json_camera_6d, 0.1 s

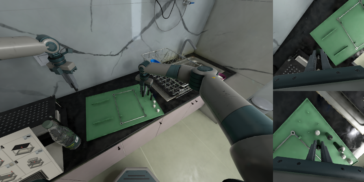R 57 19 848, 0 69 72, 87 35 -35, 16. L -399 -32 633, 0 69 73, 99 12 -12, 16. Base. Head 0 46. Camera 1524, 0 -69 -72
{"right": {"position": [0.057, 0.019, 0.848], "rotation": [0.495, -0.627, 0.601, 0.869, 0.354, -0.346], "gripper": 0.016}, "left": {"position": [-0.399, -0.032, 0.633], "rotation": [0.168, -0.715, 0.678, 0.986, 0.122, -0.115], "gripper": 0.016}, "base": [0.000, 0.000, 0.000], "head": [-0.001, 0.801]}

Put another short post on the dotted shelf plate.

{"right": {"position": [0.057, 0.019, 0.848], "rotation": [0.495, -0.627, 0.601, 0.869, 0.354, -0.346], "gripper": 0.000}, "left": {"position": [-0.399, -0.033, 0.632], "rotation": [0.168, -0.716, 0.678, 0.986, 0.122, -0.115], "gripper": 0.000}, "base": [0.000, 0.000, 0.000], "head": [-0.003, 0.801]}
